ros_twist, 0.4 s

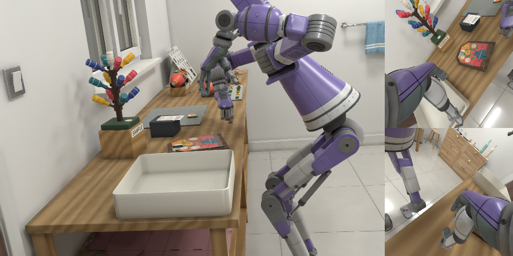R 298 27 52, 5 -8 -100, -41 91 -9, 30, tips 16 16 107, 16 78 108, 6 43 74, -10 40 66. L 231 413 285, -27 18 -95, -94 17 30, 96, tips 15 12 123, 21 -106 124, 4 -106 125, -12 -107 122. Base. Camera -87 1833 560, 28 -92 -27, -96 -26 -11

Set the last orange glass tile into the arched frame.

right_twist: {linear: {x: 0.087, y: -0.283, z: 0.001}, angular: {x: 0.00, y: 0.00, z: -0.14}}
right_gripper: {position: 0.030}
right_thumb: {thumb_x: 0.000, thumb_y: 0.000, thumb_z: 0.000}
right_index: {index_x: 0.000, index_y: 0.000, index_z: 0.000}
right_middle: {middle_x: 0.000, middle_y: 0.000, middle_z: 0.000}
right_ring: {ring_x: 0.000, ring_y: 0.000, ring_z: 0.000}
left_twist: {linear: {x: 0.000, y: 0.000, z: 0.000}, angular: {x: 0.00, y: 0.00, z: 0.00}}
left_gripper: {position: 0.096}
left_thumb: {thumb_x: 0.000, thumb_y: 0.000, thumb_z: 0.000}
left_index: {index_x: 0.000, index_y: 0.000, index_z: 0.000}
left_middle: {middle_x: 0.000, middle_y: 0.000, middle_z: 0.000}
left_ring: {ring_x: 0.000, ring_y: 0.000, ring_z: 0.000}
cmd_vel: {linear: {x: 0.000, y: 0.000}, angular: {z: 0.000}}
